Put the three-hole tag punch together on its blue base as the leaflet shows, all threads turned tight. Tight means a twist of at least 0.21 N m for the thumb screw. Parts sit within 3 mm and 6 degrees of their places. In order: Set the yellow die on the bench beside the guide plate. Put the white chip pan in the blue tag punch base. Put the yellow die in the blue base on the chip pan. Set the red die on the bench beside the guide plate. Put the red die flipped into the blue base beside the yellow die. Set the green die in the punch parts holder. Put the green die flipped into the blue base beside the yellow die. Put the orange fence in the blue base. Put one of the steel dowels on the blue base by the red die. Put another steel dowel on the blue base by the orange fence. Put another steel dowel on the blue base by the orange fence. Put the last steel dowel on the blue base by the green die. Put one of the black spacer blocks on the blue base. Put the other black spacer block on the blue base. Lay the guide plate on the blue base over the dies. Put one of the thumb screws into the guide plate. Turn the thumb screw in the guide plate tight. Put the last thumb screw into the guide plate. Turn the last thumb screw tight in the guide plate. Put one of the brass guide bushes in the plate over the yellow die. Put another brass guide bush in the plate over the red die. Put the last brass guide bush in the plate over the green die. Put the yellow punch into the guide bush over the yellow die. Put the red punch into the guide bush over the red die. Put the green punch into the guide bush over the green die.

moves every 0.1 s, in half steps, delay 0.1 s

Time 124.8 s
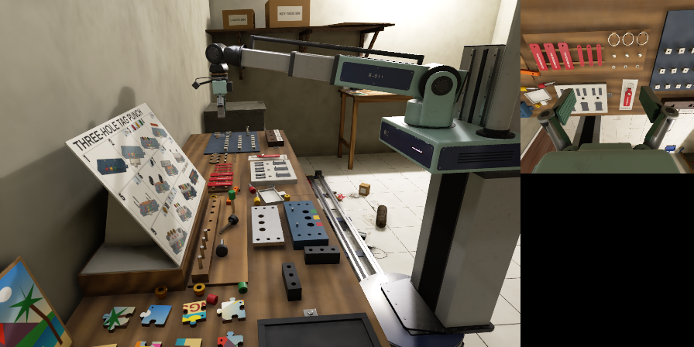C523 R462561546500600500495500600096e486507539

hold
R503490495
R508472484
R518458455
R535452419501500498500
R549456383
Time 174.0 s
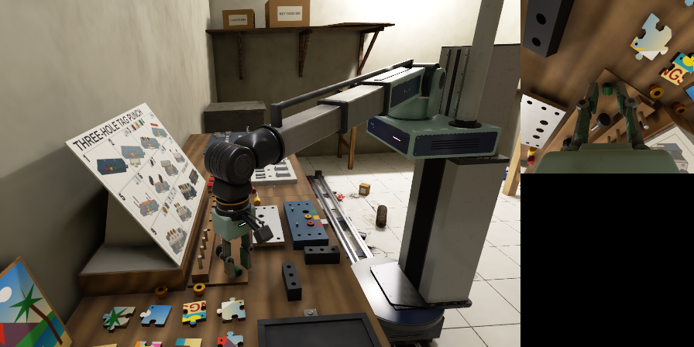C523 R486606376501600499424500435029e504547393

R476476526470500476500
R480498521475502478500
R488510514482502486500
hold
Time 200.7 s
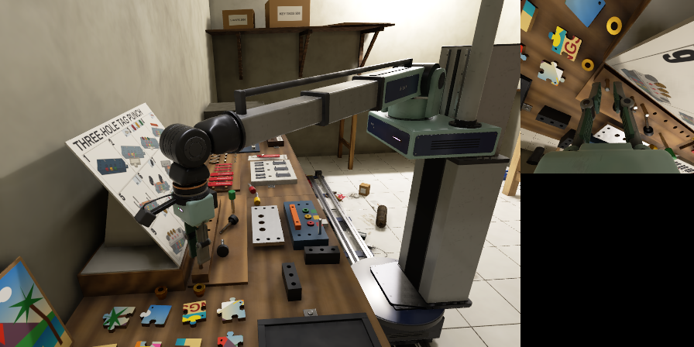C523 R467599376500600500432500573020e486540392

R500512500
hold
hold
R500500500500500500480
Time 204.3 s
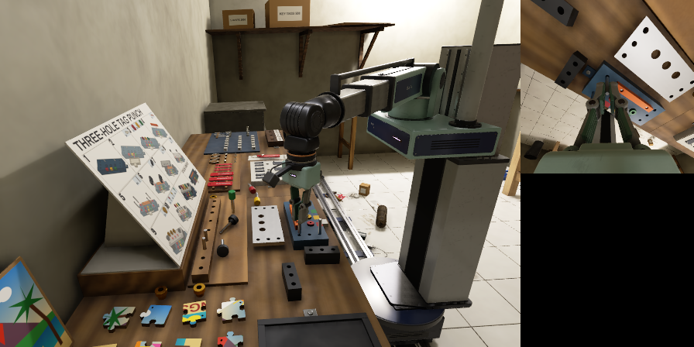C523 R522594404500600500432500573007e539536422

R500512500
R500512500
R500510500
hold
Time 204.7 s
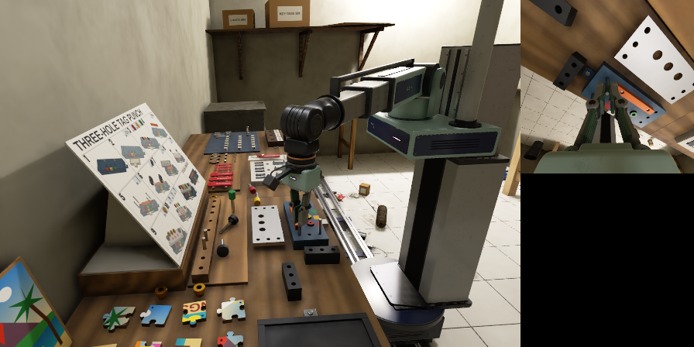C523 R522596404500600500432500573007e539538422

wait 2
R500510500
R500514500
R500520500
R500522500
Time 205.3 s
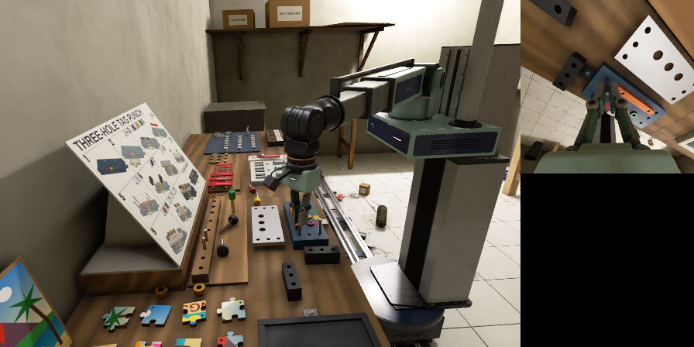C523 R522596404499600500432500573007e539538422

R500526500
R498526499
R498526499
hold
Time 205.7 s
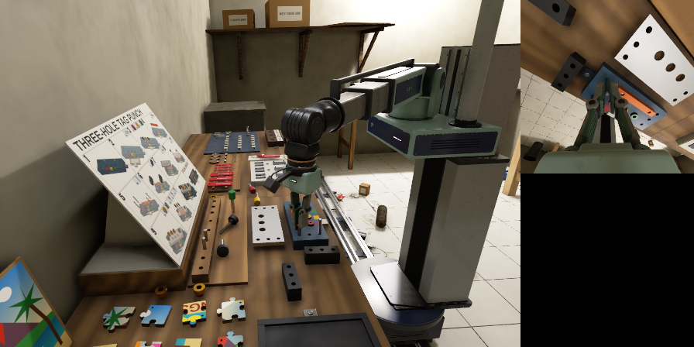C523 R522598404499600499432500573007e539539422

hold
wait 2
R498508499
R498500499500500500510
R498498499500500500509
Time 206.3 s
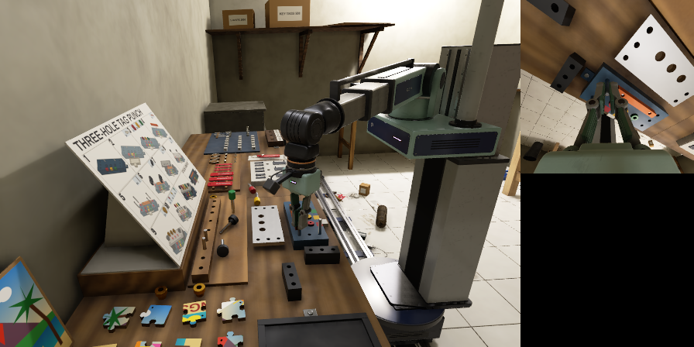C523 R522598404500600500432500573007e539540422

hold
R502494501
hold
hold
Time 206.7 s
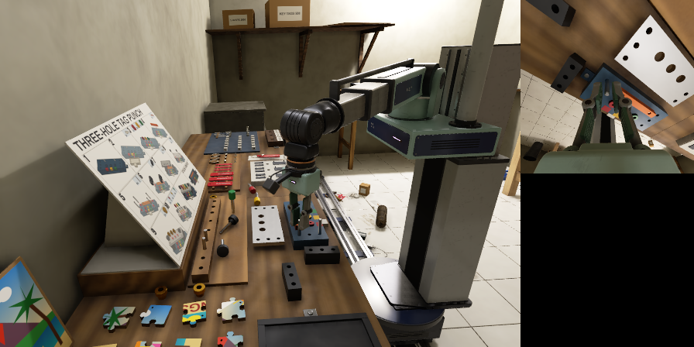C523 R522598404499600499432500573016e539540422

hold
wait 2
R500480500
R498458499
R490434497
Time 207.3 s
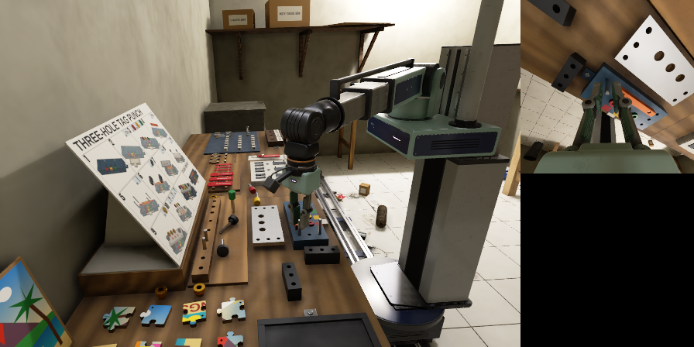C523 R522597404500600500432500573016e539539422

R473424495500500500504
R430436487
R386454477
R352476469
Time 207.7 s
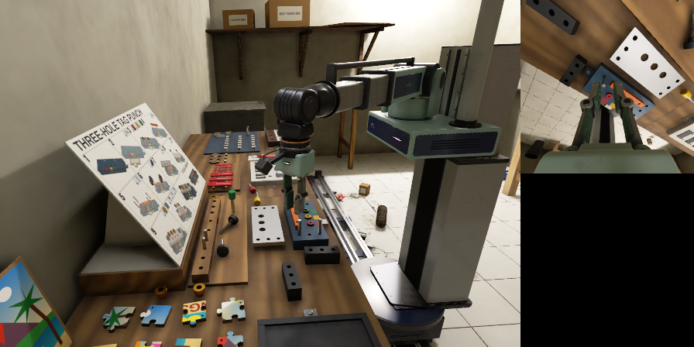C523 R516586403499600499432500573020e536530421

R336490465
R331502465
R330514467
R335530467
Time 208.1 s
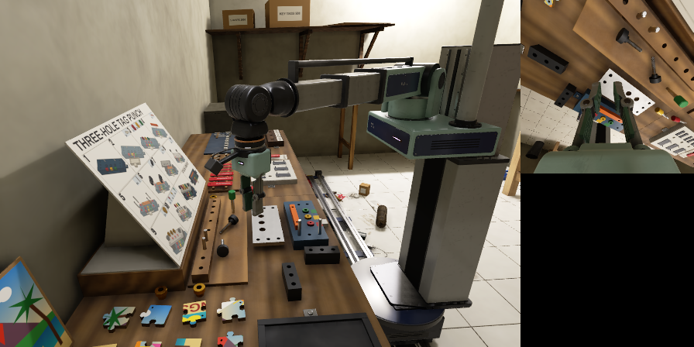C523 R491584397500600500432500573020e513528415

R348544472502500501500
R386554477
R428556488
R465542493500500500500
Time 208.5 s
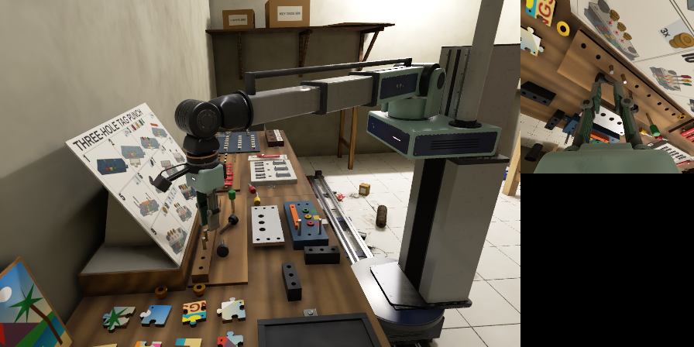C523 R469591393500600500432500573020e490532408

hold
R496510500
hold
R500502500
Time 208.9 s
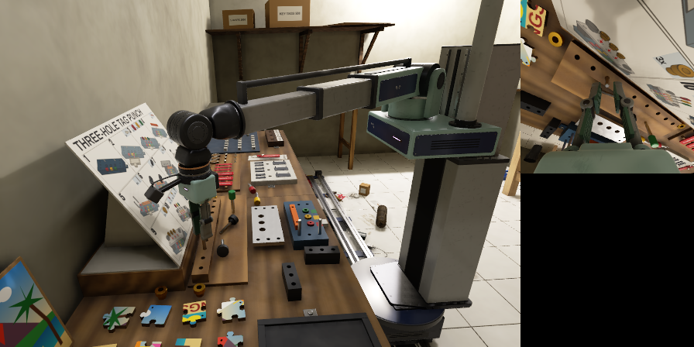C523 R466595392500600500432500573020e486537407

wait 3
R500506500
R500514500
R500522500
R500528500
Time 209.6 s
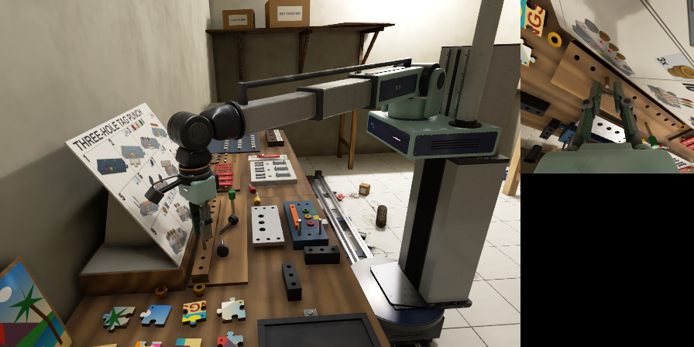C523 R466596392500600500432500573020e486538407

R500526500
R500520500
R500512500
hold
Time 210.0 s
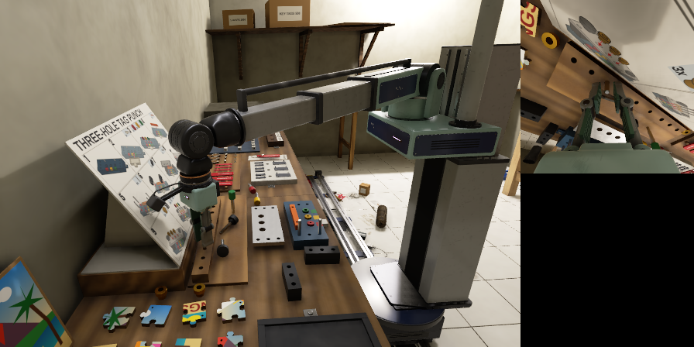C523 R466600392500600500432500573020e486541407

hold
R500502500500500500480
hold
hold
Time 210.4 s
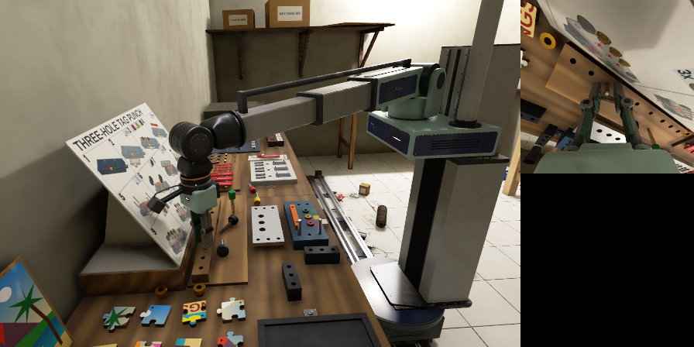C523 R466601392500600500432500573020e486542407

hold
hold
hold
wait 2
R500482500
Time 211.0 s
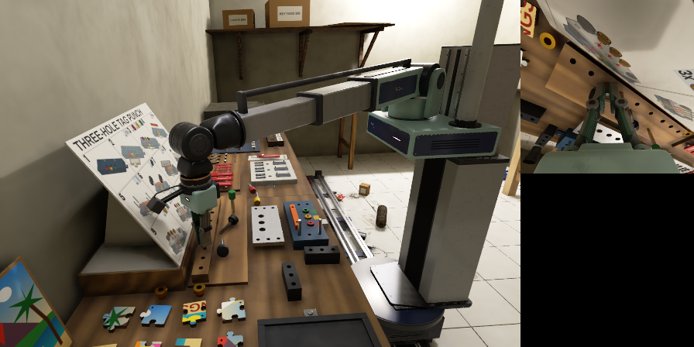C523 R466601392500600500432500573007e486542407

R502464501
R504440502
R512424508
R534414531
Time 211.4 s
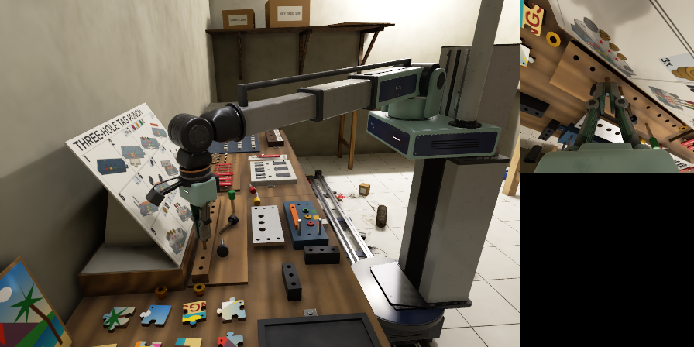C523 R466595392500600500432500573007e486538408

R561412556
R590426582
R607448598
R616472607
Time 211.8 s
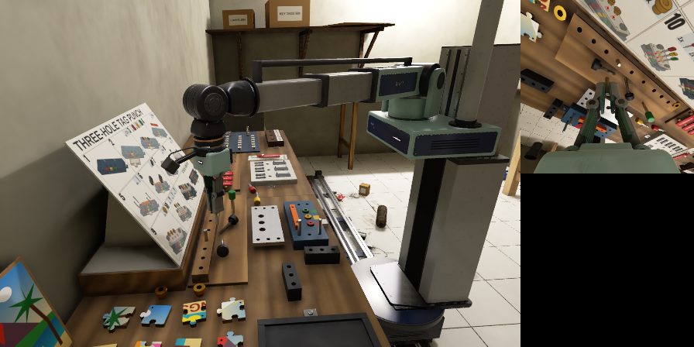C523 R476582401500600500432500573007e493527414

R619490610
R620502613
R621512611
R621522611
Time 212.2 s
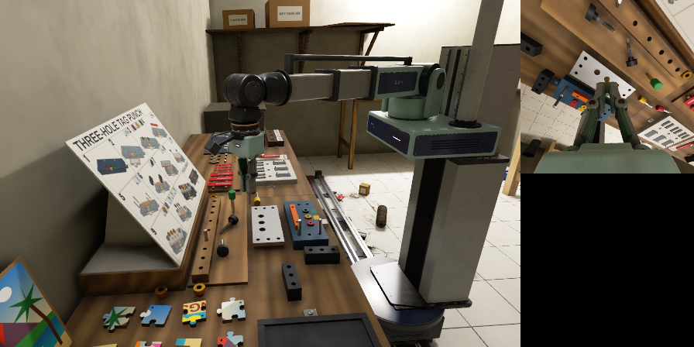C523 R494580419500600500432500573007e512524431

R618530608
R612542602
R601554592
R574560570
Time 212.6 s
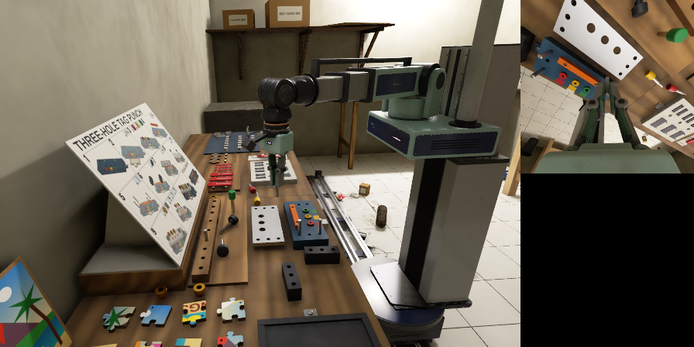C523 R512585435500600500432500573007e531528448

R545556543
R521540520
R508522506
hold
